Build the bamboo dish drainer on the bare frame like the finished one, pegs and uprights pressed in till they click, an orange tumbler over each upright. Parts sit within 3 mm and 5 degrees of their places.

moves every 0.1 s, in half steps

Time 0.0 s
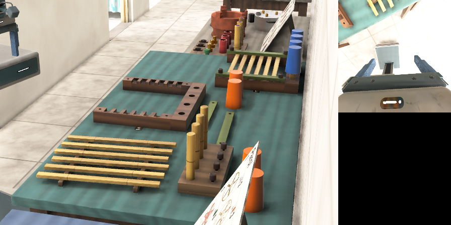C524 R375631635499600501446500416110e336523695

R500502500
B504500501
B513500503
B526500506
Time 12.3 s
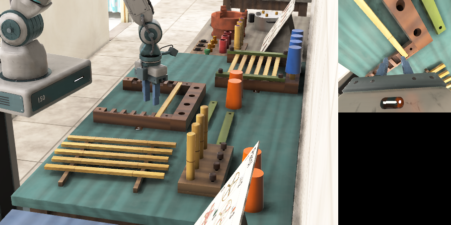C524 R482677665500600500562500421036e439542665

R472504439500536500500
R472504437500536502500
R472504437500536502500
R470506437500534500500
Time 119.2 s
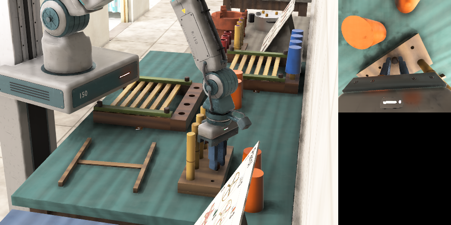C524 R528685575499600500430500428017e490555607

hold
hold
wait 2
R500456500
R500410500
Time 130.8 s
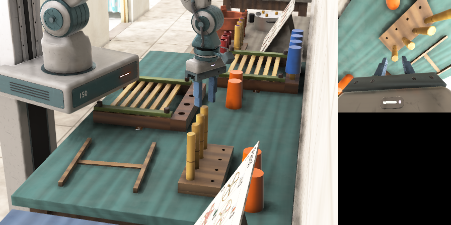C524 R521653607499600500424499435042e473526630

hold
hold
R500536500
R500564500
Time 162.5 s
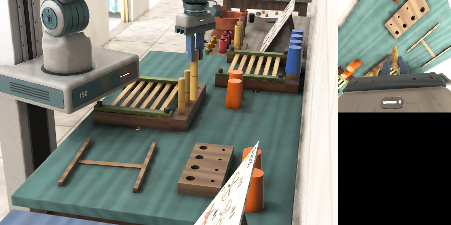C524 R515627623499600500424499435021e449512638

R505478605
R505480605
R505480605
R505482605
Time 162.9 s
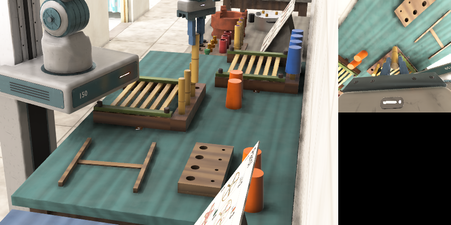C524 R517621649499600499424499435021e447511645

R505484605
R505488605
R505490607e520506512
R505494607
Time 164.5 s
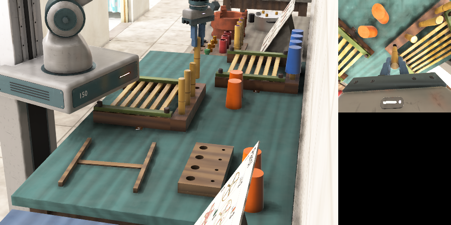C524 R522648721499600499424499435021e483531670

R498542498
R498518500
hold
hold
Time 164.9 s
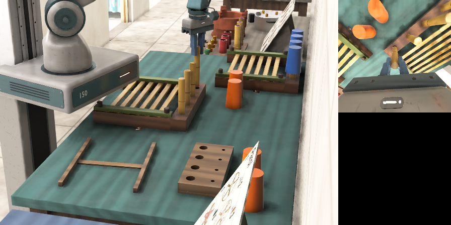C524 R522654721500600499424499435021e485533672

R500500498
hold
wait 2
R500506500
R500510498
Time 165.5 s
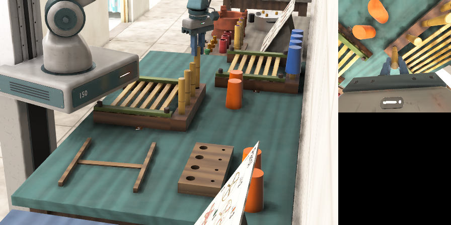C524 R522654721499600499424499435021e485533672

R500514498
R500518500
R500526500
R500536500
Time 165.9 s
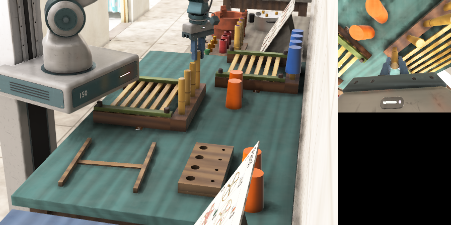C524 R523658721499600499424499435021e487535673

R498536500
R498534500
R500534500
R500528500
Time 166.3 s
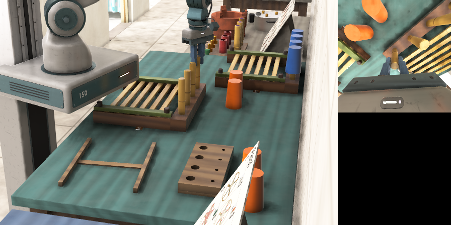C524 R523663721500600499424499435021e489538675

hold
hold
hold
R498510500
R498500500
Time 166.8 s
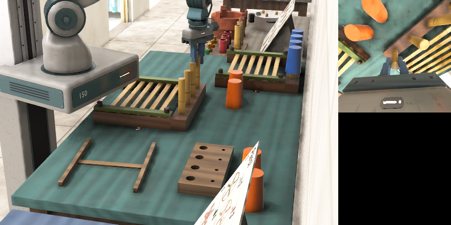C524 R523663721500600499424499435021e489538675

R498498500
hold
hold
R500498500500500502515
hold
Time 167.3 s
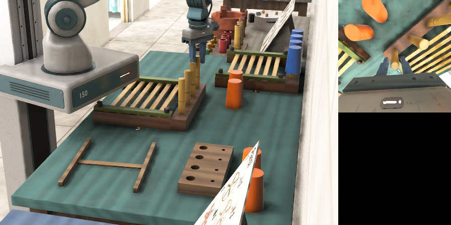C524 R523662721499600499424499435036e488538675

hold
hold
R500482500
R500442500500500498500
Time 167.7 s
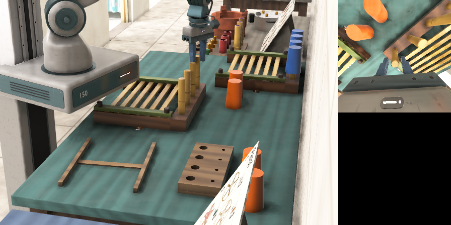C524 R523661721499600499424499435036e488537674

R520430502
R556454505e510506480
R587490512
R600512512
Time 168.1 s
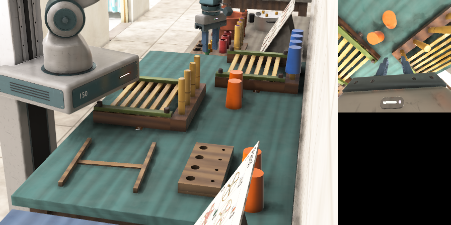C524 R536651722500600499424499435036e489537670

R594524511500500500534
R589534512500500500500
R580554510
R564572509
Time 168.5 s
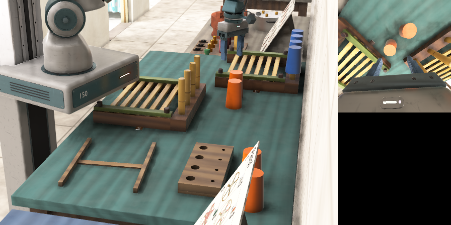C524 R554660724499600499424498435070e500551674

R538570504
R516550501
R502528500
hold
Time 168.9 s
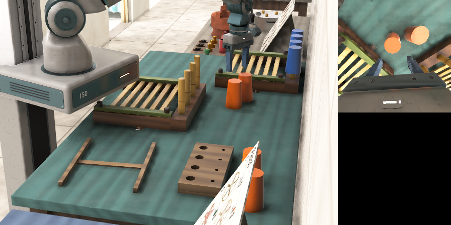C524 R558669724499600499424499435070e504561676

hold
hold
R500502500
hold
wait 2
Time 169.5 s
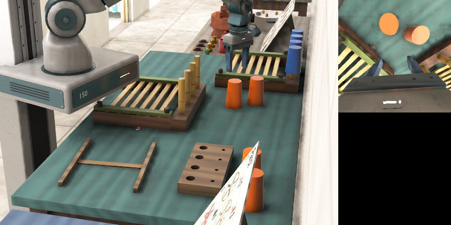C524 R558669724499600499424499435070e504561676

R520494480500488500500
R543488460500474500500
R554490448500470500500
R551500449500468500500e521526459
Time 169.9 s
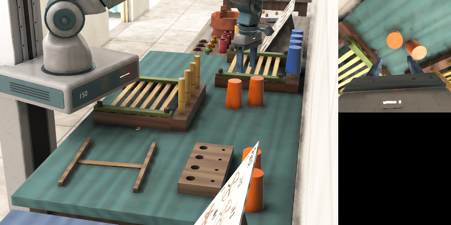C524 R567666716500600499437499422070e506563671

R549510451500468500500
R548522453500472500500
R530544471500484500500
R510560492500494500500
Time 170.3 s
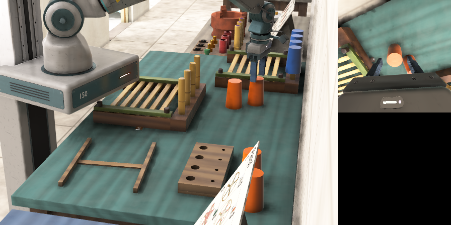C524 R574673708499600499451499413070e511571665

R500548500
R498522500
R498508500
hold
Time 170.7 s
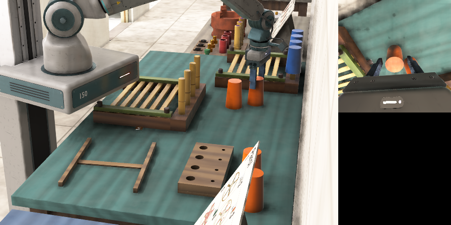C524 R574678708499600499451499413070e512575666

hold
R500500500500500500472
hold
hold
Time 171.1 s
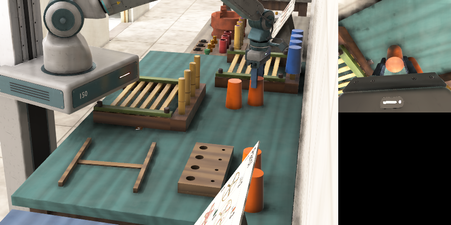C524 R574678708499600499451499413048e512575666

hold
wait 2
R500456500
R498408500
R494388501
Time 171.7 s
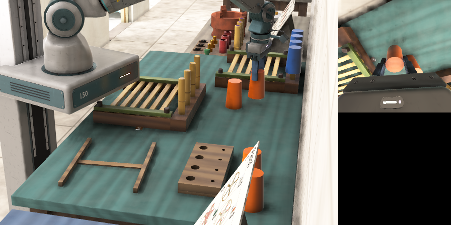C524 R574671708499600499451499413048e510568665

R485396501e475436485
R464408507e469430483
R436420511
R417432518
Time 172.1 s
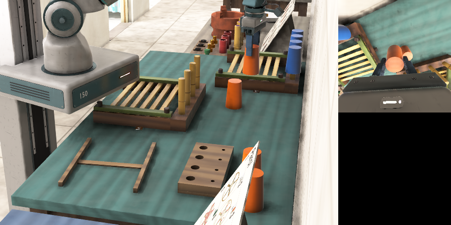C524 R566647710500600499451499413048e502552662

R410444520
R406454522
R402460521
R399466522e444442495
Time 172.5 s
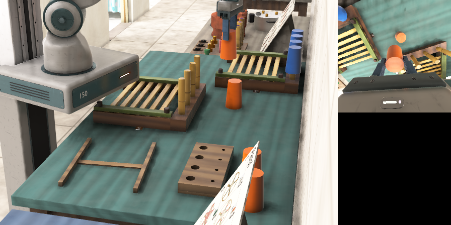C524 R549637714500600499451499413048e490536662

R398472522
R400488520
R406502520
R442516513
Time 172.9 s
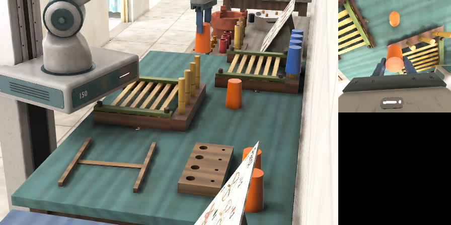C524 R525632720500600499451499413048e478526663

R481524504
R500518500
hold
R498502500
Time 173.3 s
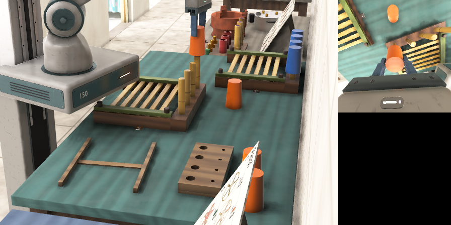C524 R522635721499600499451499413048e479527664

hold
hold
hold
hold
